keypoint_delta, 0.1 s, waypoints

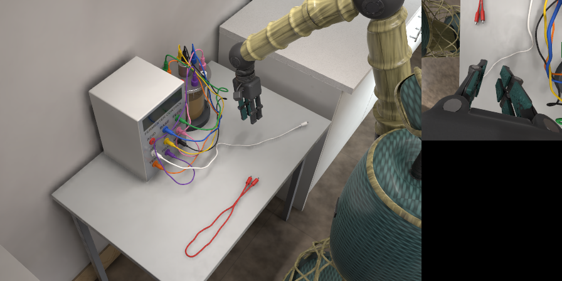R 162 1120 1068, 20 96 -18, -69 26 67, 30. Base. Camera 1283, 1 76 65, 100 -2 0

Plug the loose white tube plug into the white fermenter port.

R529548517456519523471499539 B500500500
